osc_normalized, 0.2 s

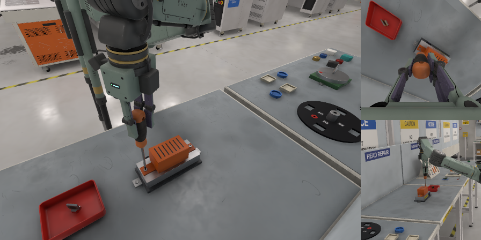R 712 -167 216, -1 0 -100, -51 86 0, 31. Base. Camera 1000 -266 499, -60 44 -67, 56 83 4

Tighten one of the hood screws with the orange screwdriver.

[0.003, 0.000, 0.000, -0.003, -0.003, -0.460, 1.00, 0.000, 0.000, 0.000]
